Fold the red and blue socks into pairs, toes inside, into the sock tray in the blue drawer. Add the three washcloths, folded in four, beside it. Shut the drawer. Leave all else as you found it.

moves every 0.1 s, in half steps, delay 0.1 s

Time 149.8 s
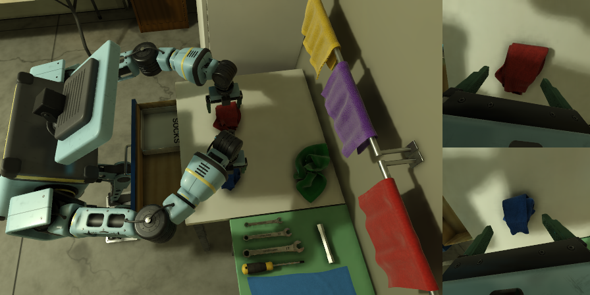C563 R503754355500600500600500509104e453709297 L500755425499600500598501521110e427711450

R509522507500502500500 L518522502
R506520505 L512520501
R504516502 L506516501
hold
hold
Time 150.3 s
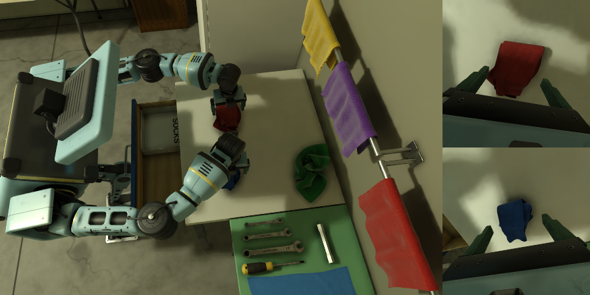C563 R505759356500600500600500508104e453712300 L503760425500600500598500522110e429714445

hold
R496504496500500500506 L502502500
R495510493 L504508500
R495516491 L504514498
R497520494 L502518498
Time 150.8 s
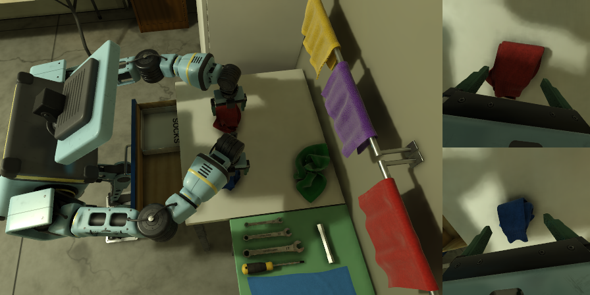C563 R504760356500600500600500508110e453713299 L504761426500600500598500522110e429714445

R496524498 L500520498
R498524500 L500522500
R500526500 L500524500e500504504
R500526498 L500526500
R500522500 L500522500
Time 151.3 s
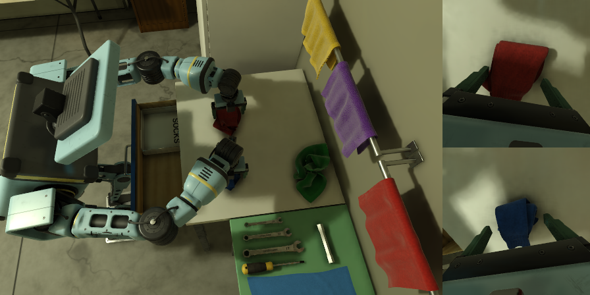C563 R504767355500600500600500508110e454715297 L504766425500600500598500522110e429717445

R500514500 L500518500
hold
R500502500
hold
hold
hold
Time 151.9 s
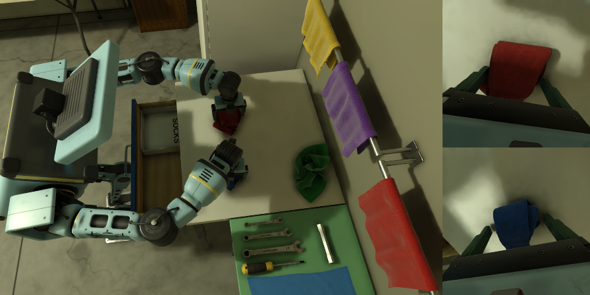C563 R504770355500600500600500508110e454717297 L504769425500600500598500522110e429718445

R500502500 L500502500
L500504500
R500504500 L500506500
R500504500
R500504500 L500504500
R500504500
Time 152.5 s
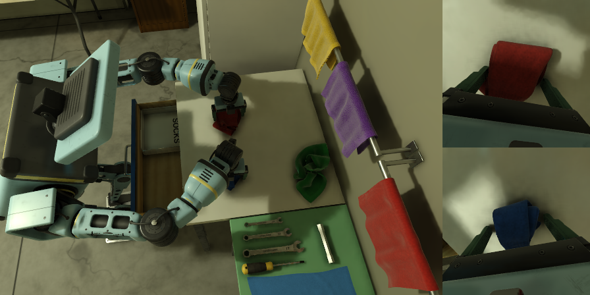C563 R504770355500600500600500508110e454718297 L504770425500600500598500522110e429719445

L500504500
R500502500500500500490 L500504500500500500490
hold
hold
R502502500
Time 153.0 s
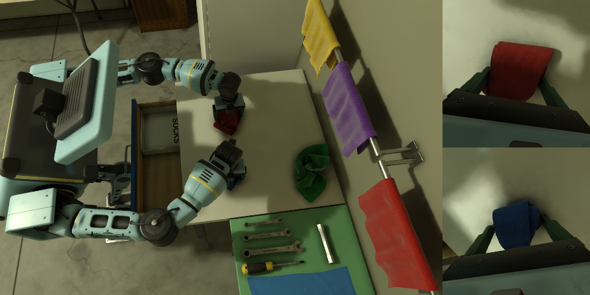C563 R504771355500600500600500508100e454718297 L504770425500600500598500522100e429719445

R502502500500500500490 L502504500500500500490
hold
hold
hold
R500504500
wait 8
L502502500
hold
hold
L502504500
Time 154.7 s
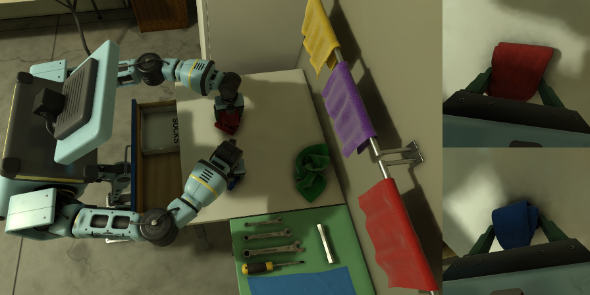C563 R504771355500600500600500508090e454718297 L504770425499600500598501522090e430719445

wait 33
R500506500500500500490 L500502500500500498490
R500504500
L502504502
hold
hold
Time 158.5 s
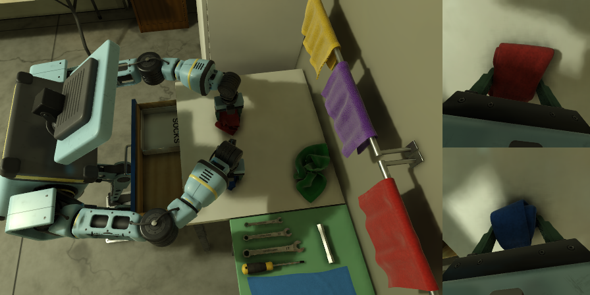C563 R504771355500600500600500508080e454718296 L504770425500600500598500522080e429719446

hold
hold
hold
hold
hold
hold
hold
hold
hold
hold
hold
L502502500
hold
L502504500
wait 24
L502502500
hold
L502504500
hold
hold
hold
hold
R502506500500500500490 L502502500502500500490
hold
R502504500 L502504500
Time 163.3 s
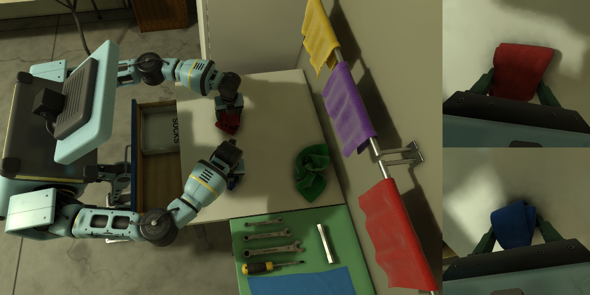C563 R504771355500600500600500508072e454718296 L504770425500600500598500522073e430719445

L502504502500500500497
hold
hold
R500504500500500500490 L500504500500500498490
L500504500500500498490
